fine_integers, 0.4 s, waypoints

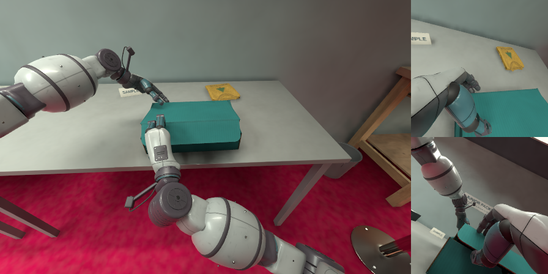R 672 112 125, 89 11 -45, 45 6 89, 50, tips 21 21 153, 30 90 154, 5 93 153. L 926 132 113, -36 -70 -62, -87 2 49, 89, tips 21 -3 153, 30 -113 154, 5 -113 155. Base. Head -5 42. Camera 248 -7 490, 74 -7 -67, -9 -100 0
67194,11169,12450,14611,16575,10141,4980,2120,2137,15278,2978,9038,15428,534,9277,15316,92589,13244,11346,17309,-14352,2282,8919,2140,-336,15332,2962,-11285,15445,505,-11306,15467,0,0,0,-886,7339

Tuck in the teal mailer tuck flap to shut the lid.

66894,11294,14665,15041,16277,10278,5394,2121,2096,15327,2978,9436,15424,583,9527,15421,92430,13049,11564,17259,-14094,2002,8205,2114,-318,15317,2955,-11261,15447,543,-9994,15440,-6,-2,0,-904,7322
